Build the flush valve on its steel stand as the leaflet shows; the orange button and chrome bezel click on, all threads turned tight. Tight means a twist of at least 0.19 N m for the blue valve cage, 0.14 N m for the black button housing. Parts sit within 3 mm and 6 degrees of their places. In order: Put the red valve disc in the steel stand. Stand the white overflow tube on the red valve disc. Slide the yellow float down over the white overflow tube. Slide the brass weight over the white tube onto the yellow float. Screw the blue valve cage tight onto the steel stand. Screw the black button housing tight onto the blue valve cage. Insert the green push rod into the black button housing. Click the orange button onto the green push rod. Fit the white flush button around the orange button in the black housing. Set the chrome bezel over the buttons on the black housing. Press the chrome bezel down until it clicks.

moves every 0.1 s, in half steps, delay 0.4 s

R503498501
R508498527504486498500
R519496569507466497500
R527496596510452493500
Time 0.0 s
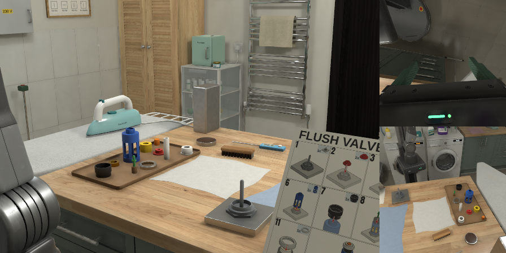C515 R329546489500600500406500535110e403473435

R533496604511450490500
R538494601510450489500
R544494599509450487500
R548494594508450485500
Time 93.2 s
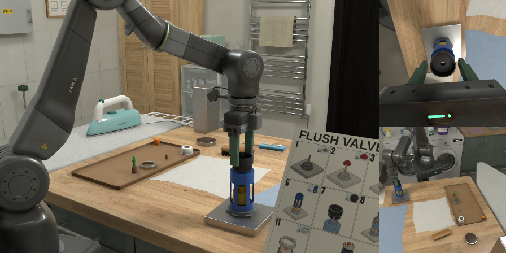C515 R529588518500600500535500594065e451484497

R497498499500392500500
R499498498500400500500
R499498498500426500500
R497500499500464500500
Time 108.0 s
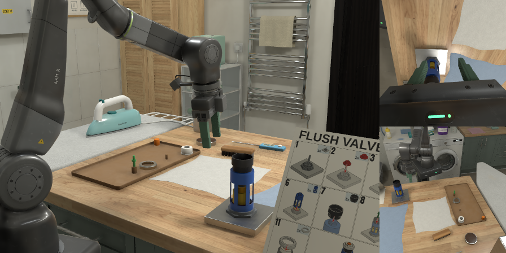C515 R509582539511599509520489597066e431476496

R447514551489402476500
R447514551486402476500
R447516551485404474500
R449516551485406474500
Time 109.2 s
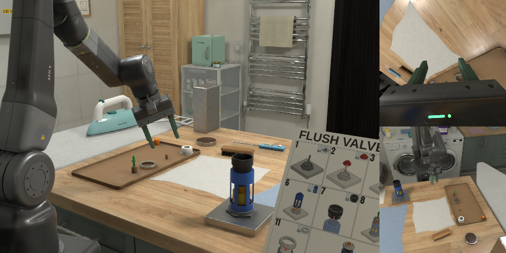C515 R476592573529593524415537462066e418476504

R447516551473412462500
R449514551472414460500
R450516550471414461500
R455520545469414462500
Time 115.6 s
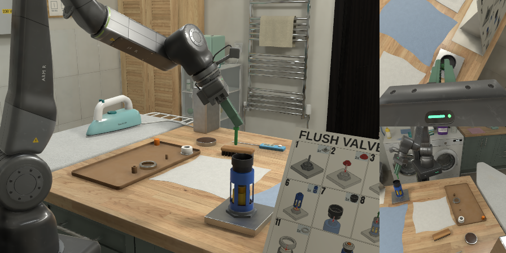C515 R529566519555584496492500400007e425474487

hold
hold
R498500501
hold
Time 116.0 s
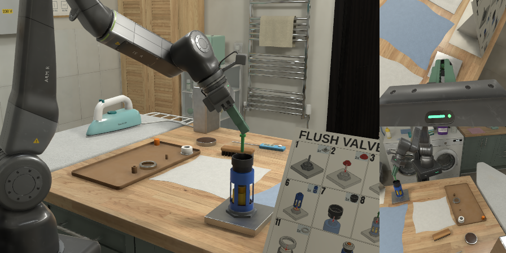C515 R531569518555583495490500400007e427474488

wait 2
R497510499
R496520500
R498524501
R498524501
R497526499
R497526499
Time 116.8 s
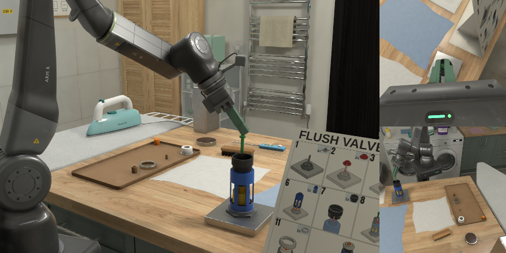C515 R531571518555583495490500400007e428474489

R497534499
R497544499
R498540501
R498530501
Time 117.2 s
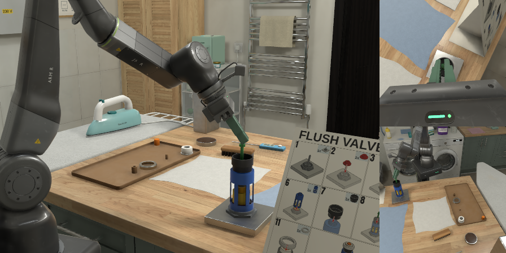C515 R531577518555583495490500400007e430475491

R497516499
hold
hold
hold
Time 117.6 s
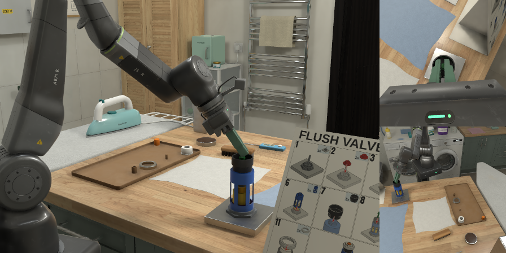C515 R531585518555583494490500400007e435477493

R498498501501500502510
hold
R498498501500500500500
hold
R497500499
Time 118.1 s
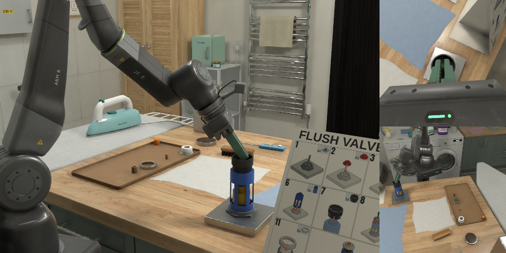C515 R531586518555584495490500400007e435477493

hold
R497488499
R497466499
R497462499
R498478501
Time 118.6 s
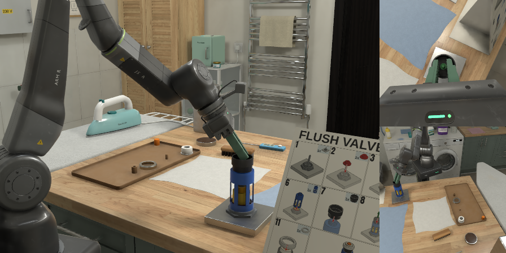C515 R531586518555584495490500400017e435477493

hold
hold
hold
R495472504500500500525
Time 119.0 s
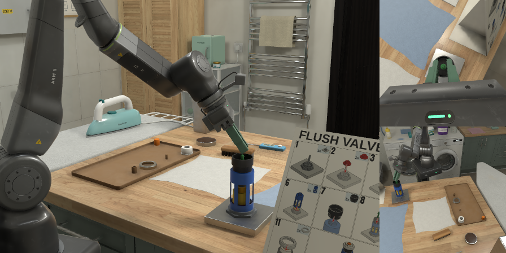C515 R531580518555584495490500400017e432476492

R490450516500498500500
R476456549501492497500
R465484581499486498500
R457506597500482500500
R456520600502482499500
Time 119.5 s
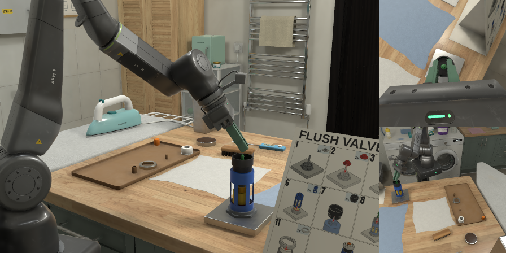C515 R531577519555584495491500400017e429475490

R456524600502482499500
R456524600502482499500
R455524601502482499500
R456524598502482499500
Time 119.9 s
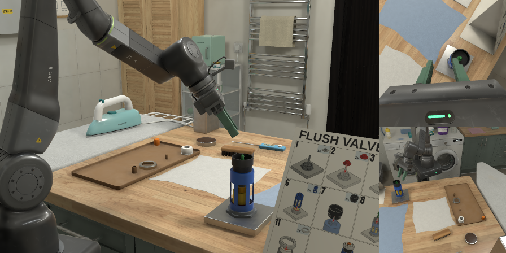C515 R523574535555583501501500400042e427475495

R456524598502482499500
R456524598502482499500
R454524599502482499500
R456522600501482497500
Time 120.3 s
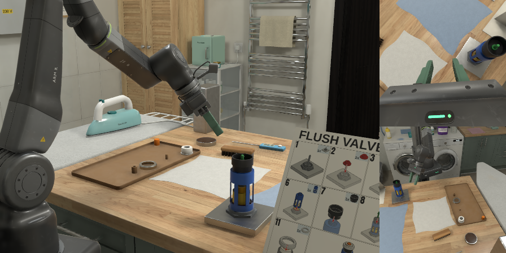C515 R514580557556583508514501401042e428478503

R456524598500482500500
R456524598500482500500
R456522598502482499500
R456522598502482499500
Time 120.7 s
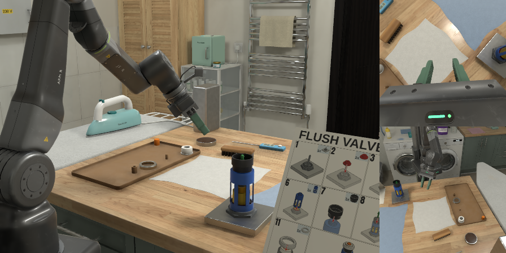C515 R505585578555582516526501404042e428481515

R456522598502482499500
R456522598502482499500
R455522596502482499500
R455522596502482499500
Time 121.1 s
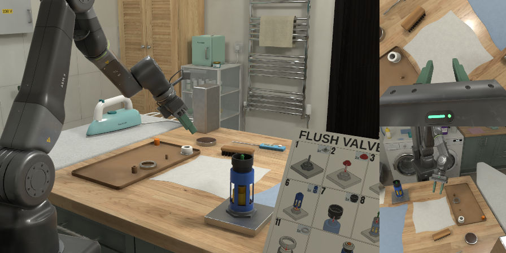C515 R496590600553582523539500408042e427487527

R456522598502482499500
R456522598502482499500
R456522598502482499500
R455522596502482499500
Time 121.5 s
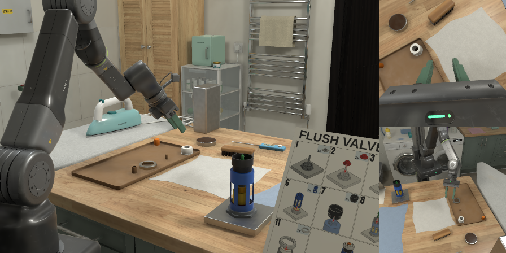C515 R486596621550581530550500414042e424495539

R457522596502482499500
R457522596501482497500
R457522596501482497500
R457524593502484499500
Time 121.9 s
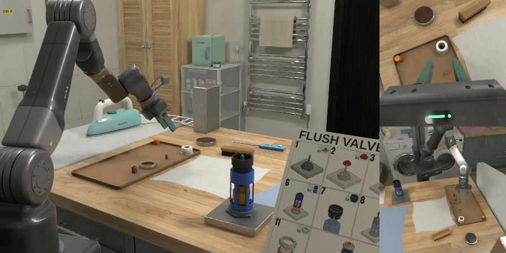C515 R477601643547581536561500421042e421505551

R464526579502486499500
R473528559502490499500
R483528534502494499500
R492526515503496501500
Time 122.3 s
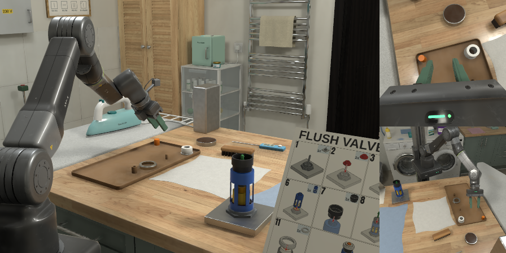C515 R468606664543580542571500429042e418518563

R499514503
hold
R500498496500500500500
hold
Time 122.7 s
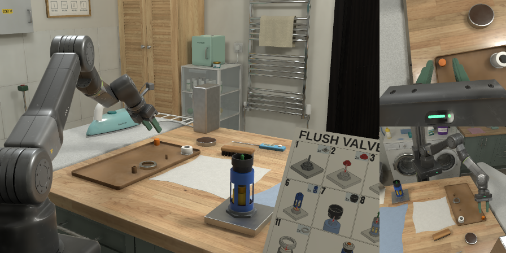C515 R462612675540580545575500434042e416527568

hold
hold
R503498496
hold
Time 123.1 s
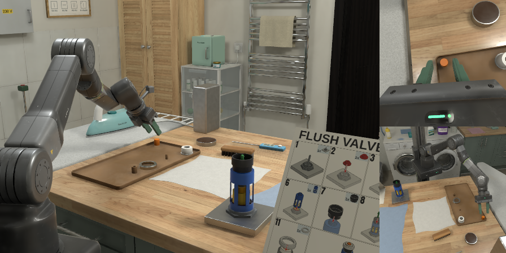C515 R462614675540580546575500434042e416528568

hold
hold
R510514506
R518530516
R515538513
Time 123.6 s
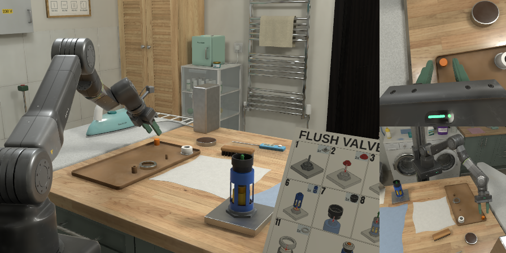C515 R463614675540580546575500434042e416528568

R504530505
R501516497
R501504497
hold
hold
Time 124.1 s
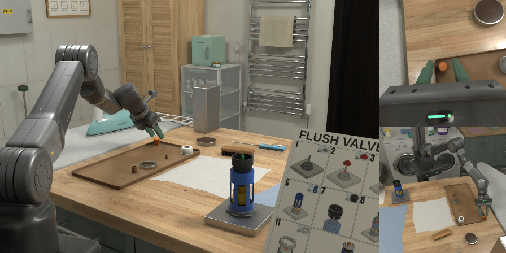C515 R465620678539580546575500434042e418534571

R499498498500500500472
hold
hold
hold
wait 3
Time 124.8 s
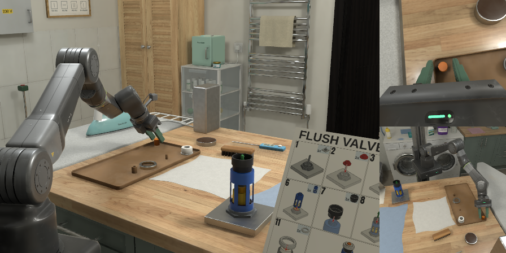C515 R465622678540580546575500434042e418535572

hold
R500482496500500500490
R503456492
R510434475500504500500
R523432445500510500500
R535440419500514500500
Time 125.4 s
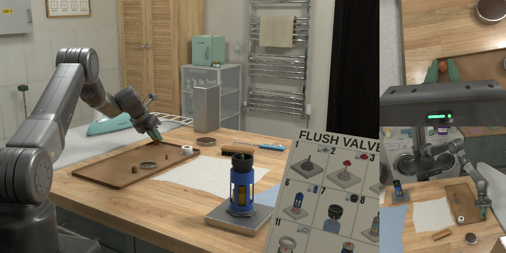C515 R465621678540580546575500434020e418534571

R541454403500518500500
R543464398500520500500
R543468398500518500500
R545468397500518500500
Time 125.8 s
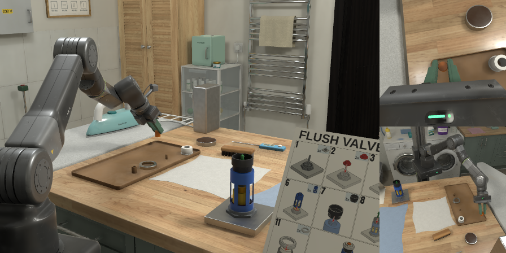C515 R468609670542580544572500431020e419520564

R542466396500520500500
R542466396497520499500
R543466398497518499500
R543468398500518500500
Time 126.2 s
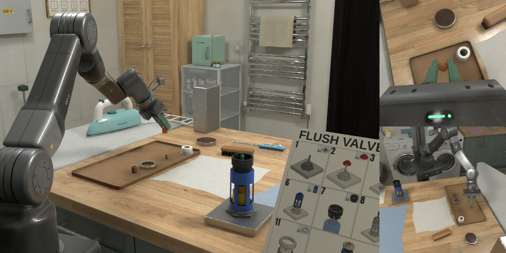C515 R477601649547579539563501422020e422506551

R542468396500520500500
R542466396500520500500
R542466396500518500500
R542468396500518500500
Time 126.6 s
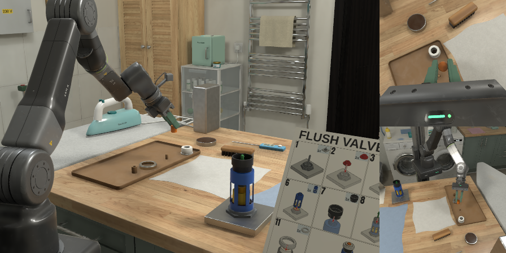C515 R486594627552579531551500414020e425495539

R540468397497518499500
R541468399497520499500
R540466397500520500500
R540466397500518500500
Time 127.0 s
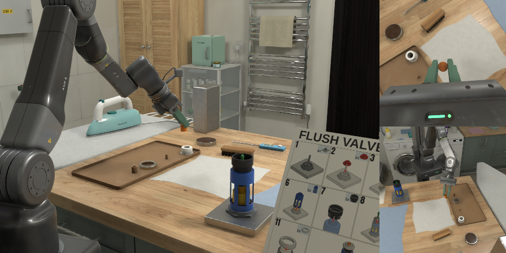C515 R495587606556579525539501408020e426486525

R540466397500518500500
R542470396500518500500
R541474395500518500500
R541476395499518498500
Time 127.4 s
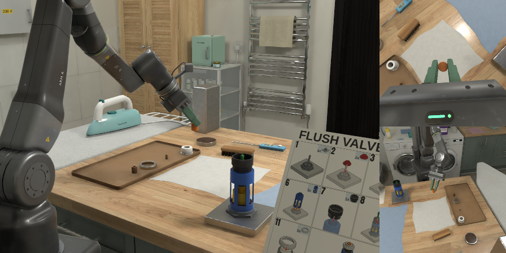C515 R504581584558579516526500403020e426480513

R541478395497518499500
R541484395497518499500
R541490395500518500500
R539492395500516500500
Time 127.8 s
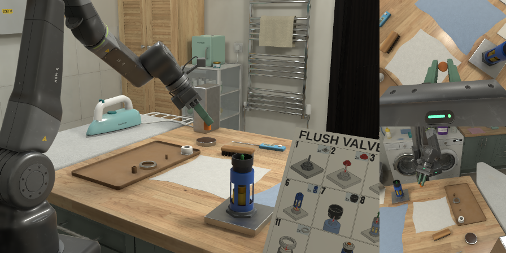C515 R513575562560580509514501401020e426477501

R539496395500516500500
R537502405499514498500
R531508419499512498500
R521514441499508498500
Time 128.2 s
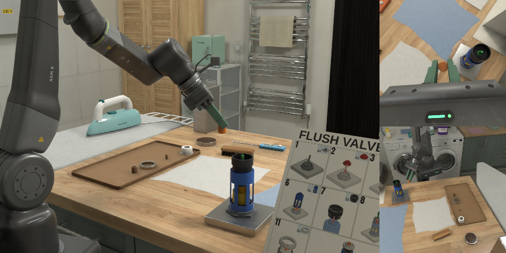C515 R522572540560580501501501400020e426475493

R512518465
R506516484500502500500
hold
R497502499
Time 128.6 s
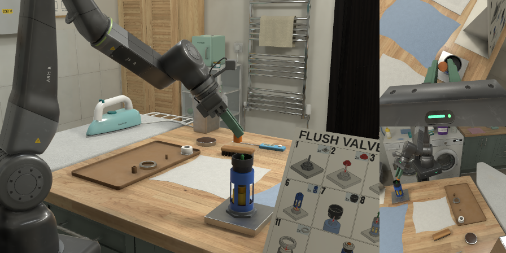C515 R530573521561579495492501400020e428475490

hold
hold
hold
hold
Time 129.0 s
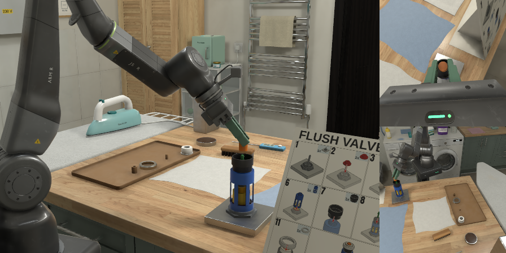C515 R531576517561579494490500400020e430475490

R496500502
hold
hold
R498498501
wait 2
R497506499
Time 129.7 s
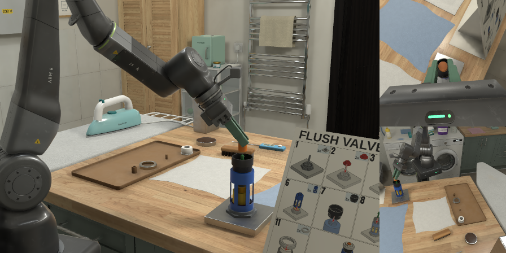C515 R531576518561579494490500400020e430475490

R497516499
R497522499
R497522499
R497520499
R498516501
R498510501
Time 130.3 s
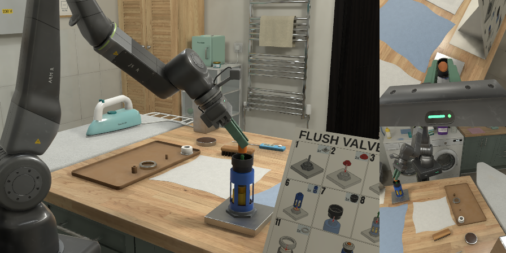C515 R531579518561579494490500400020e431476491

hold
hold
R497508499
R497514499
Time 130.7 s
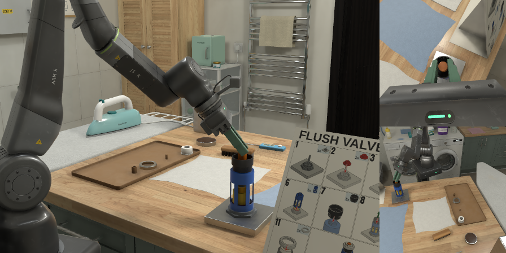C515 R531582518561579494490500400020e433476492

R497518499
R498520501
hold
hold
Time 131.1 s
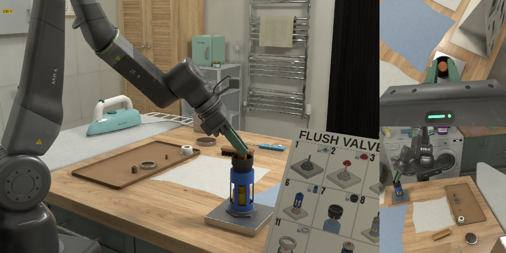C515 R531582518561579495490501400020e434476492

R500514500
R498508501
R498504501
R498500501
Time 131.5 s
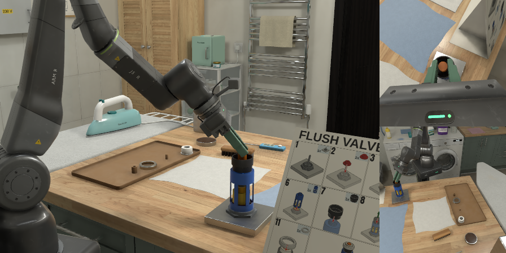C515 R531583518562578494490501400020e434476492

hold
hold
R498500501500500500540
hold
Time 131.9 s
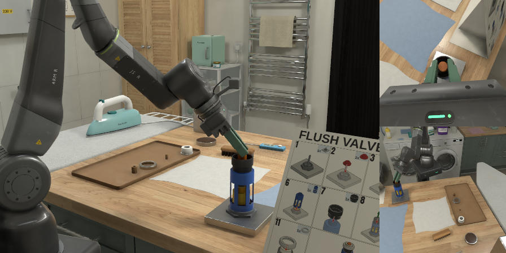C515 R531583518561579494490500400020e433476492

hold
hold
hold
hold
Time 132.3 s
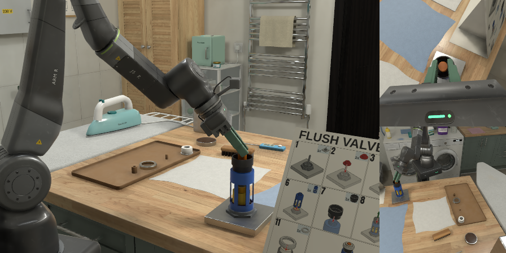C515 R531583518561579494490500400026e433476492

R497494499
R496470502
R496448511500498500500
R486452542500492500500
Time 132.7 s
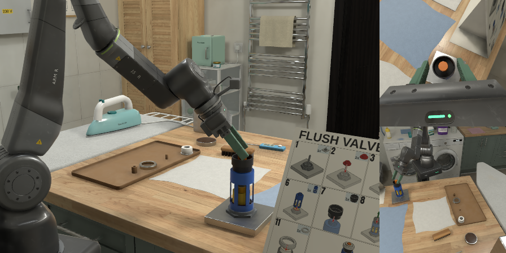C515 R531583518561579494490500400060e434476492

R476474575500488500500
R469502599498484501500
R468520606500482500500
R467530604500482500500
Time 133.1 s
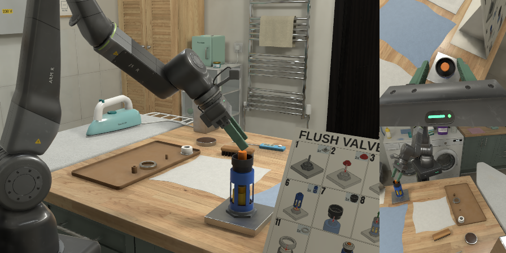C515 R530575521561579496493501400060e429475491

R467530604500482500500
R467530604501482502500
R468530606501482502500
R467530604500480500500
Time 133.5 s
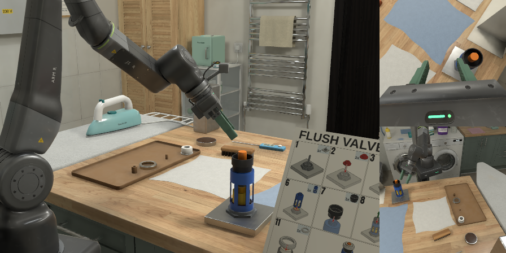C515 R524578543561579503505500400060e430477498

R465530605502480499500
R464528603503482501500
R467528604501482502500
R467530604500482500500
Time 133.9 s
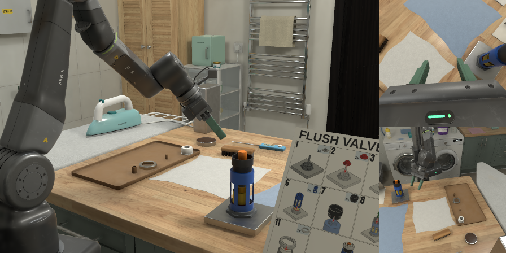C515 R517584566559580510518499402060e432481509

R467530604500482500500
R466528602502482499500
R466528602503482501500
R466528602501480502500
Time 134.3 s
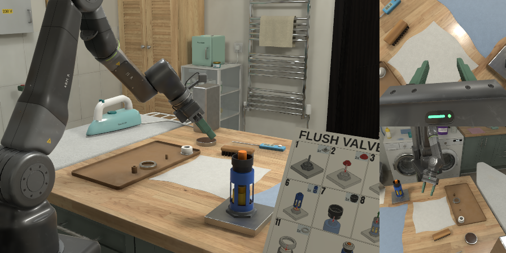C515 R510591588557580518531499405060e433486522

R466528602500480500500
R466528602500482500500
R466528602500482500500
R468528601502482499500
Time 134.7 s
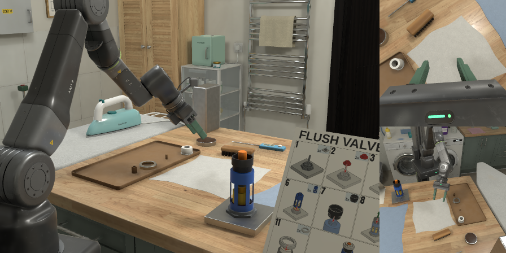C515 R503598611554580526543500410060e433494535

R468528597503482501500
R472530582501486502500
R479532563500488500500
R487530537
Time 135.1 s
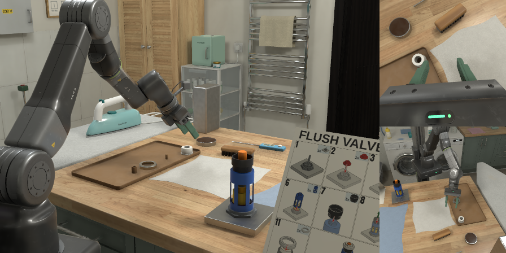C515 R496604633550580532555499416060e431504548

R494526516
R499514503
R500504500
hold
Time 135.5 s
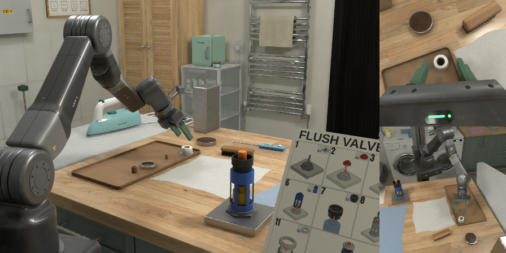C515 R491611647547580536562499421060e430514557

hold
hold
hold
R502498495
hold
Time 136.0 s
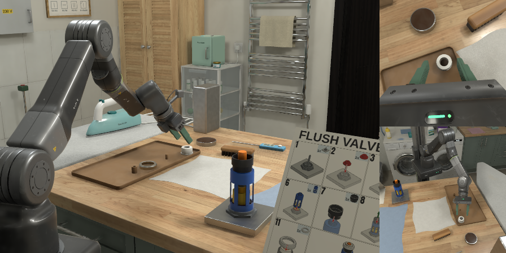C515 R491613648547580537562500421060e430515558

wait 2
R510514506500498500500
R520530515
R517536512
R506530504
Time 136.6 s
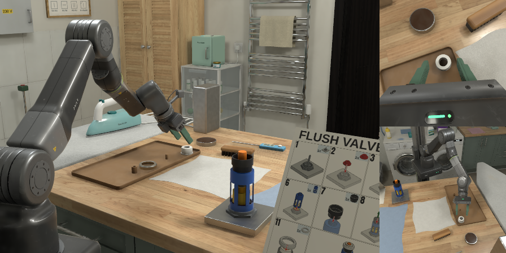C515 R492613647547580537562500421060e431515557

R499516498
hold
hold
R499498498500500500477
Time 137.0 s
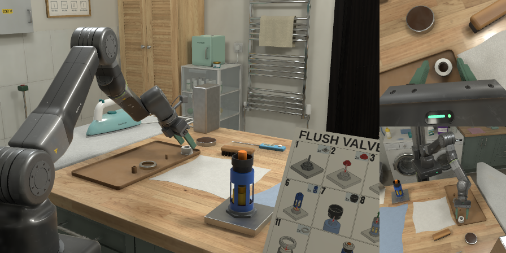C515 R495620650547580537562500422060e433521561

hold
hold
hold
R499494498
R500472496
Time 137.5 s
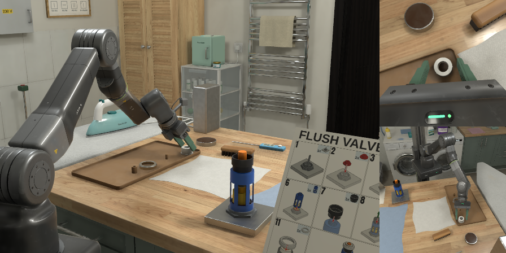C515 R495621650547580537562500422058e433521561

R502446490502502499500
R508430465502506499500
R516428440500510500500
R522436419500514500500
